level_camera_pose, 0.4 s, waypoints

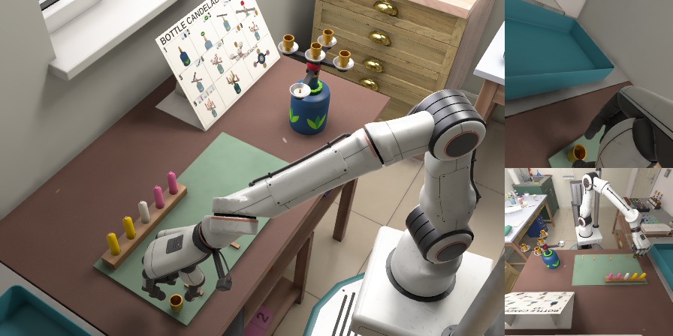R -157 1081 592, 0 100 -1, -100 0 3, 22, tips 21 36 176, 22 97 178, 9 62 105, -14 57 94, -30 55 85. Camera 1934, 1 75 66, 100 -1 0
R461770398500600499400500503022t500500500i500500500m500500500r500500500l500500500

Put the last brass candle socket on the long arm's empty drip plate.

R460778398500600499400500503022m500499500
